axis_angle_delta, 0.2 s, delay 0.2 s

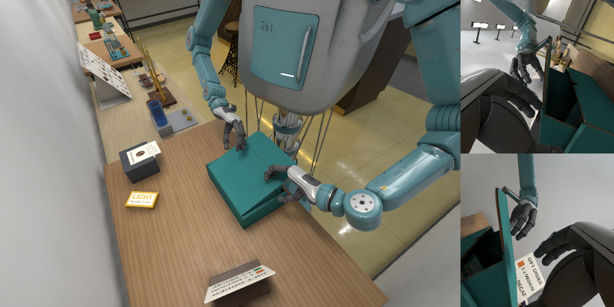R 319 -7 135, 52 47 -71, 5 82 58, 76, tips 15 2 124, 21 93 125, 4 92 125. L 341 187 113, 31 -57 -76, 28 82 -50, 54, tips 16 -12 125, 21 -82 126, 4 -81 126. Base. Camera 635 351 631, -43 -51 -74, -71 70 -7

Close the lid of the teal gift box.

right position: 5.3 2.5 -0.9; rotation: -0.35 -0.29 0.89 25.0; gripper: 7.9; thumb: 0.0 -0.2 0.0; index: 0.0 0.1 0.1; middle: 0.0 0.2 0.0
left position: -0.7 0.5 -2.3; rotation: 0.73 -0.53 -0.43 12.5; gripper: 5.3; thumb: 0.0 0.0 0.0; index: 0.0 0.4 0.0; middle: 0.0 0.1 0.0
base: 0.0 0.0 0.0
